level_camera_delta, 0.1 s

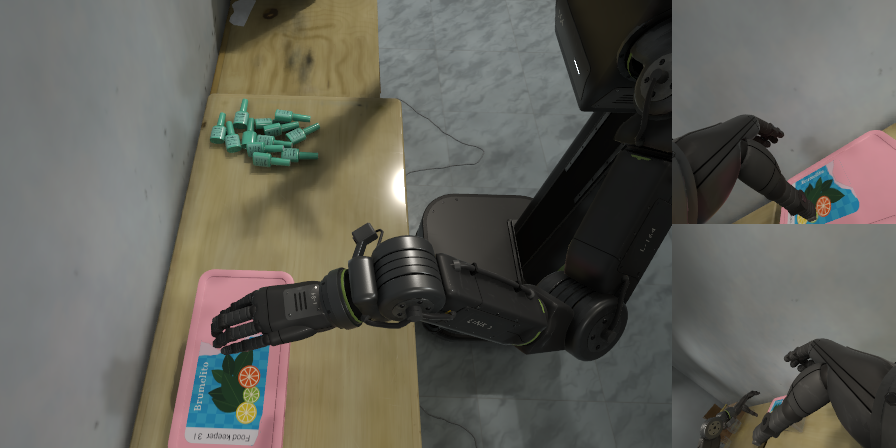R 30 421 684, 9 -4 -100, -100 -1 -9, 81, tips 13 -10 103, 18 89 104, 3 90 105, -11 90 102, -24 88 86. L -88 551 173, -44 90 -7, 89 45 13, 81, tips 13 11 103, 18 -89 104, 3 -90 105, -10 -90 102, -23 -85 87. Camera 777, 1 87 50, 100 -1 0

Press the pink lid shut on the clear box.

done
